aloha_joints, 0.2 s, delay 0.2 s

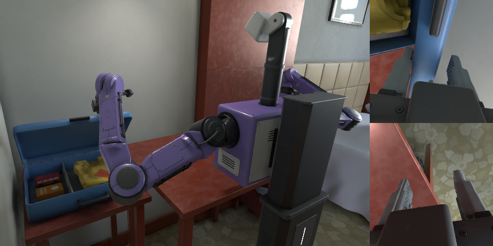R joints 123 109 86 128 -6 -164 106, 300 -450 232, 0 0 -100, -18 -98 0, 60. L joints 149 113 67 123 -67 -105 136, 437 489 296, 69 0 -72, 72 4 69, 50. Torso joints 620. Base. Camera -493 684 587, 80 -50 -32, -52 -85 4
[2.609, 1.971, 1.177, 2.138, -1.161, -1.830, 2.377, 0.53, 2.150, 1.898, 1.505, 2.227, -0.108, -2.867, 1.853, 0.64, 0.620, 0.000, 0.000, 0.000]

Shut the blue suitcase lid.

[2.609, 2.008, 1.183, 2.148, -1.150, -1.828, 2.350, 0.53, 2.151, 1.898, 1.504, 2.227, -0.109, -2.867, 1.853, 0.64, 0.620, 0.000, 0.000, 0.000]
